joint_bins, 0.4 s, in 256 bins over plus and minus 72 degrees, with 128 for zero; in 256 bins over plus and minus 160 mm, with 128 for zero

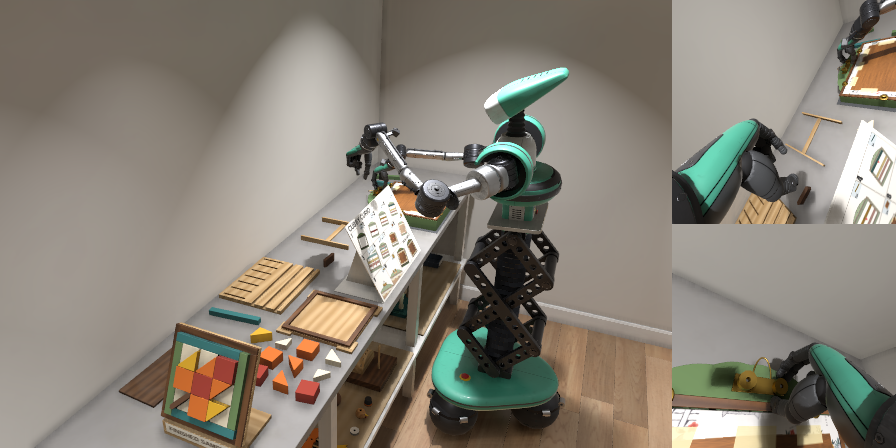R joints 52 35 -44 69 28 -65 46, 651 -311 74, 0 1 -100, 93 -37 0, 29, tips 15 25 124, 24 69 126, 6 69 125, -10 40 66, -22 39 59. L joints 77 58 -48 98 84 -81 1, 532 237 350, 0 0 -100, -82 57 0, 20, tips 15 -22 124, 15 -71 125, 6 -43 74, -10 -41 66, -21 -39 60. Torso joints 303. Base. Camera -193 2071 1089, 37 -82 -43, -91 -41 0

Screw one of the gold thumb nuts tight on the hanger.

128 128 128 127 128 129 127 51 128 133 128 128 123 128 128 124 128 128 128 128 128 128 128 128 128 128 128 128 128 128 52 128 128 128 128 128 128 128 128 128 128 128 128 128 128 128 128 128 128 128
